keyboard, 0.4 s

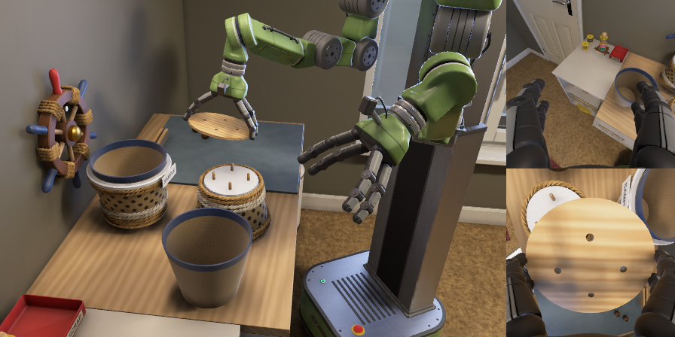R -78 569 1124, -22 97 -15, -96 -18 23, 126, tips 18 -90 135, 18 91 136, -18 91 136, -18 -91 135. L 135 434 653, -73 61 -30, -38 0 93, 126, tips 18 74 147, 18 -74 147, -18 -74 147, -18 74 147. Base. Camera 1613, 1 53 85, 100 -2 0

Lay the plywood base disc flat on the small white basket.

R> a1 f1 s2 L> a1 f1 s2 B -7 -11 -0.1
